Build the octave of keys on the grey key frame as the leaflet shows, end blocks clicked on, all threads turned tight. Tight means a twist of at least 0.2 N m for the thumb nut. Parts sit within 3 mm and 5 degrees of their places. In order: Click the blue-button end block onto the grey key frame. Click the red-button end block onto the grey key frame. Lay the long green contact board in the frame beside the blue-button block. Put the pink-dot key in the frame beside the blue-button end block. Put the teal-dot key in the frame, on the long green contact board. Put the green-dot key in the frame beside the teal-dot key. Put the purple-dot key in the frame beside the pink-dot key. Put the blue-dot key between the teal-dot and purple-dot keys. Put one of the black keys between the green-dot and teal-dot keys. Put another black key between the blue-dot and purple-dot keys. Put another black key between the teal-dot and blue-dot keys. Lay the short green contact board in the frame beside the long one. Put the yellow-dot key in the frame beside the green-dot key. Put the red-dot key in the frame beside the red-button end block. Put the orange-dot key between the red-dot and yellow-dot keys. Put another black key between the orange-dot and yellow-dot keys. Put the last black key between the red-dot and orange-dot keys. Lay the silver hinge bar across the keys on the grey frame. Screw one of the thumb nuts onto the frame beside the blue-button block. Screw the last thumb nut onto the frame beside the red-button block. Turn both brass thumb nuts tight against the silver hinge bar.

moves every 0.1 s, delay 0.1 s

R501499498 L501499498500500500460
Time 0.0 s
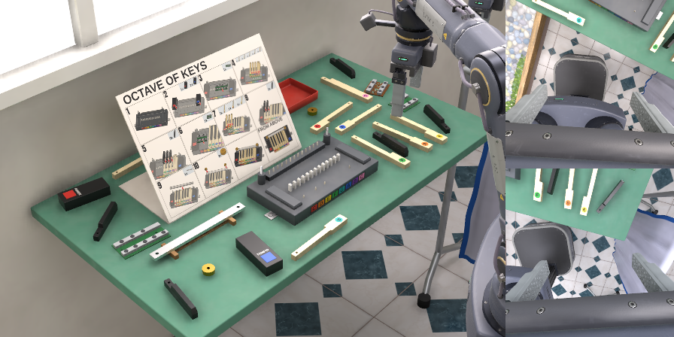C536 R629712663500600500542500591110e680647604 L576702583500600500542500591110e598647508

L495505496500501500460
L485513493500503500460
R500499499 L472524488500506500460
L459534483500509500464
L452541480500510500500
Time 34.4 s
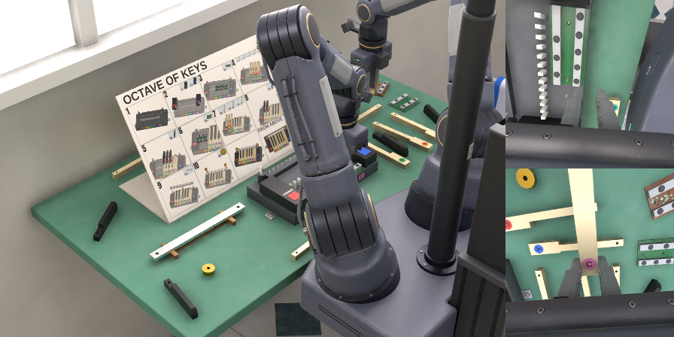C536 R573762689500600501571500571021e614657640 L547761602500600501572500430018e517651550

R492488426 L477502438499498500500
R491490425 L477505444
R491492426 L478508453
R491494426 L482508466
R492496427499501500500 L488506478500499500500
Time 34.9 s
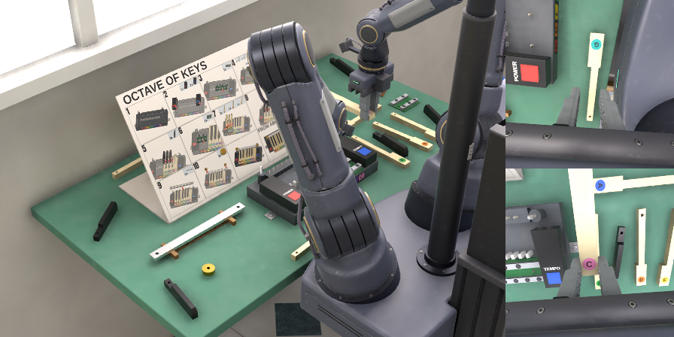C536 R568756647500600501571499571021e624648620 L534764570500600500573500432025e514647522

R493503436 L494503489
R494511448
R496518467
R498520485
R499513496 L501499500
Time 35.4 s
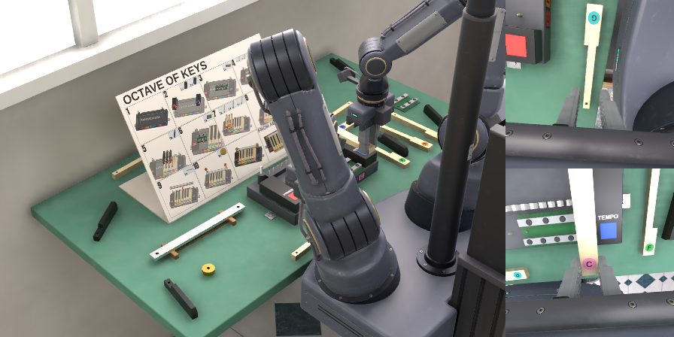C536 R565761621500600500571500570021e620648620 L531765566500600500574500433025e514647519

hold
R500500499
hold
R500501499 L500501500
R500507500 L500510500
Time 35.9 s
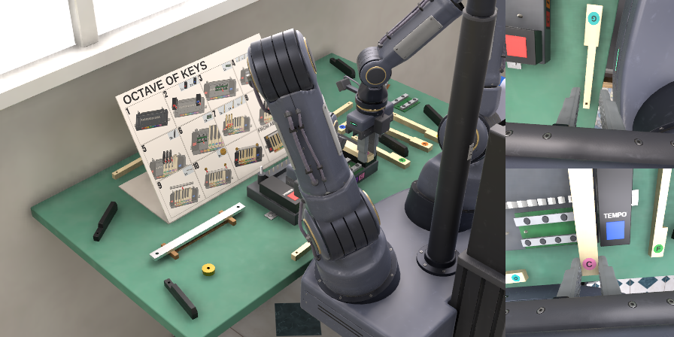C536 R565763621500600500571500570021e619648621 L531765567500600500574500433025e514647519

R501513500501499501500 L500520500
R501514500 L500528500500501501500
R500511500 L500530500
R500509500e491504509 L501525500
R501508499500500500500 L501517499500500500500
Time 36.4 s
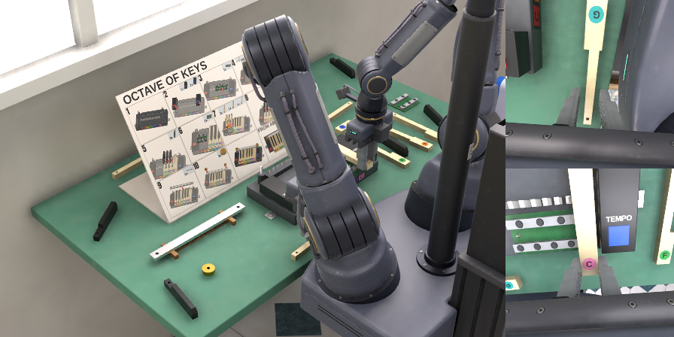C536 R565769621499600501571500571021e613649625 L531778567500600500573500432025e512649539

R501505499 L500509498
hold
R500500499
hold
R500500499500500500510 L501499500500500500475
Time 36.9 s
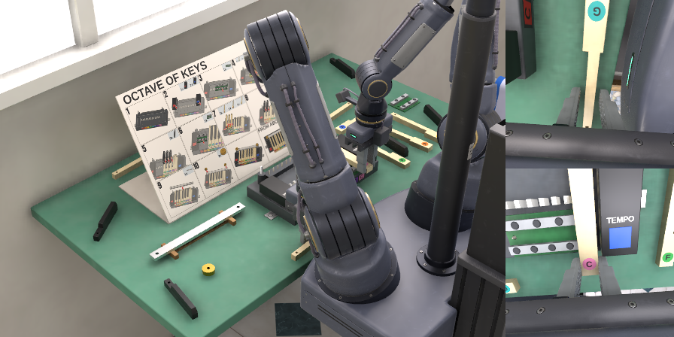C536 R565771621500600500571500571021e612649626 L531781567500600500573500432025e513650543

R500500499500500500505
L500500499
L500500499
hold
hold
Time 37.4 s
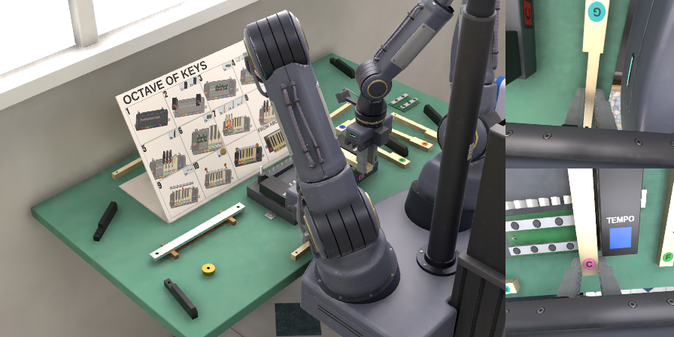C536 R565771621500600500571500571021e612650626 L531781567500600500573500432011e512650543

hold
hold
R501497499 L500498499
R501488500 L500489499
R501479502 L501477501
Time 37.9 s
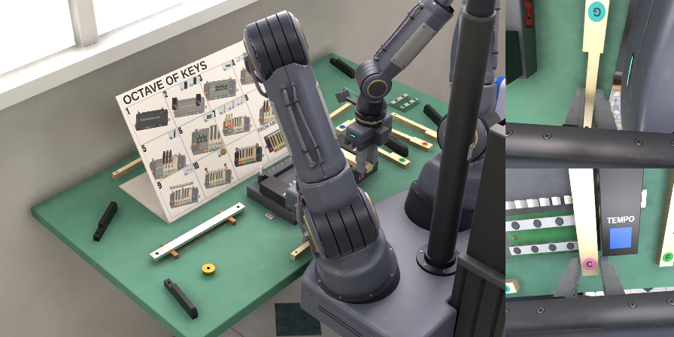C536 R565769621500600500571500571026e614649625 L531779567500600500573500432011e512650540

R504478512 L502466506500505500500
R507482525 L502460513500512500500
R512490544500501500500 L504463529499525500500
R515496556 L505472544499537500500
R514503558500501500500 L505479556499545500500
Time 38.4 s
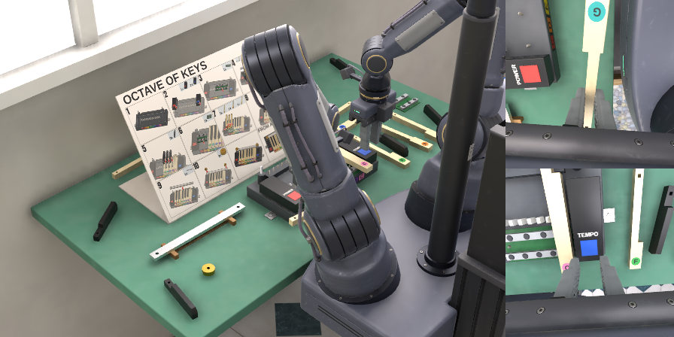C536 R569762638499600500571500570026e623648622 L532762578499600499547500412011e511648528

R511507552 L504484563500548500500
R508509539 L504488566501550500500
R505508524501501499500 L503491564501549499500
R503505510 L503492559501546499500
L503495555501543500500
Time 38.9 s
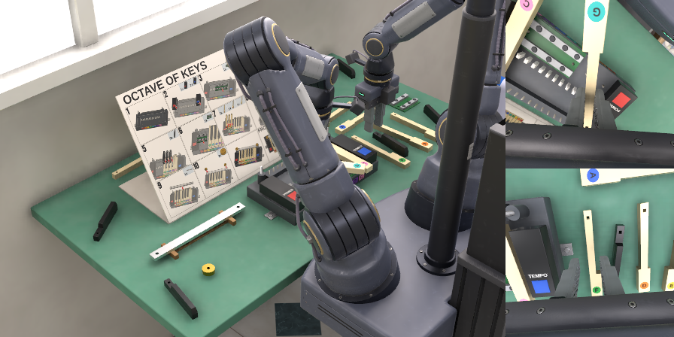C536 R573765656500600500572500569026e621651627 L534756608500600499470499405011e504655547

L502504543501534500500
L501514530501525500500
L501519517501514500500
L501519506501506500500
L500512500
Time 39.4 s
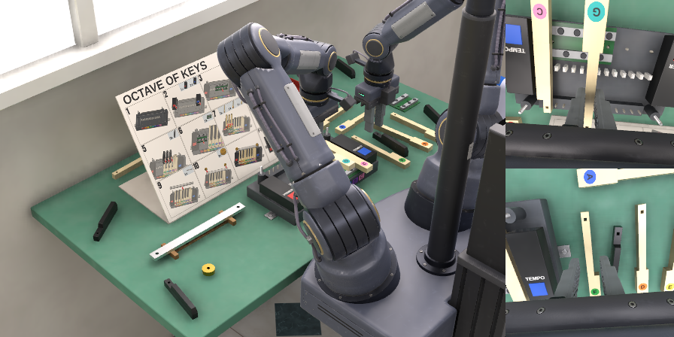C536 R573766656500600500572500569026e620651628 L535761626500600500430500429011e501667565

hold
L500500499
hold
R499501499 L500500499
R499509499 L500506499
R498518499 L501512499500501500500
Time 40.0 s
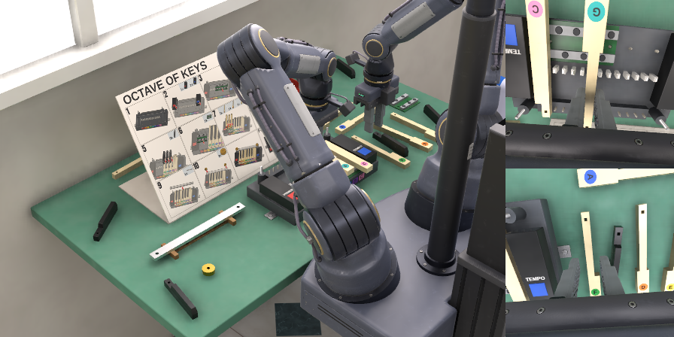C536 R573767656500600501572500569026e619651629 L535764626500600500429500429011e500668566

R498526499499500500500 L501514499
R498529499 L500511498
R500525499 L500509498
R500517499 L500508499
R500508498 L500505499
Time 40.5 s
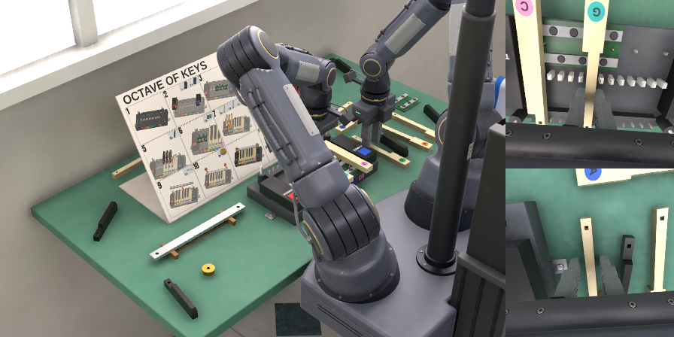C536 R572779656500600499572500569026e612655637 L535770626500600500429500430011e500670569

R500502498
hold
hold
R500499499500500500474 L500501499500500500510
L500501499500500500505
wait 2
